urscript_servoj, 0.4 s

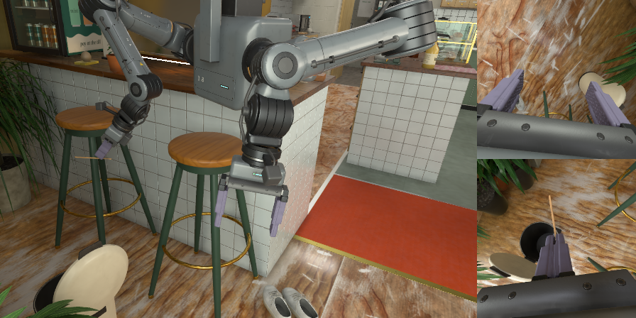R joints 116 -1 -134 124 -74 -14 70, 420 -156 806, 46 -38 -80, -65 -76 -1, 2. L joints 13 112 -20 119 -65 10 -14, 366 510 898, 17 1 -98, 74 -66 12, 94. Torso joints 285. Base. Camera 725 903 1268, -59 -70 -41, -78 63 5
servoj([2.0190, -0.0250, -2.3330, 2.1674, -1.2967, -0.2521, 1.2216]) # right
rq_move(250) # right
servoj([0.2270, 1.9475, -0.3541, 2.0852, -1.1366, 0.1759, -0.2482]) # left
rq_move(0) # left
set_torso([0.285])
set_base([0.000, 0.000, 0.0000])

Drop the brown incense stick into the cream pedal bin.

servoj([2.0442, -0.0143, -2.3172, 2.1828, -1.3019, -0.2326, 1.2168]) # right
rq_move(255) # right
servoj([0.2371, 1.9616, -0.3388, 2.0860, -1.1517, 0.1993, -0.2457]) # left
set_torso([0.242])
set_base([0.000, 0.000, -0.0001])
